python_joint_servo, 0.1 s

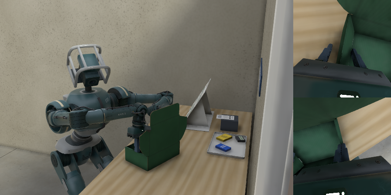R joints 106 12 -96 88 102 -95 75, 447 -15 91, 2 -12 -99, -1 -99 12, 0. L joints 82 63 -83 131 57 -80 70, 448 223 37, 54 0 -84, 0 -100 0, 60. Torso joints 244. Base. Camera 1428 -951 768, -67 69 -28, 72 70 -1
right.servo_j([1.841, 0.209, -1.668, 1.527, 1.788, -1.656, 1.312])
right.gripper.move(0.000)
left.servo_j([1.439, 1.092, -1.453, 2.291, 1.001, -1.404, 1.227])
left.gripper.move(0.060)
torso.move(0.244)
base.move(0.000, 0.000, 0.000)

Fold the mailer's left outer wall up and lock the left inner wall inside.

right.servo_j([1.822, 0.209, -1.684, 1.532, 1.775, -1.639, 1.313])
right.gripper.move(0.005)
left.servo_j([1.434, 1.099, -1.456, 2.287, 0.990, -1.399, 1.217])
left.gripper.move(0.057)
torso.move(0.243)
